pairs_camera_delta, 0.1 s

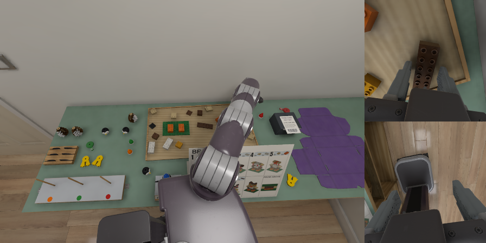R 388 492 429, 0 55 84, 16 83 -54, 94. L 350 -70 1039, 1 54 84, 50 -73 46, 48. Base. Head 81 57. Camera 867, 0 -55 -84

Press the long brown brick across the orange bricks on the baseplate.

R: position x=+0 y=+0 z=+0 | L: position x=+1 y=+3 z=+5 rotation rx=-0.1 ry=-0.1 rz=+0.1 grip=-2 | base forward=+0 left=+0 turn_left=+0.0 | head pan=-0.1 tilt=+0.0
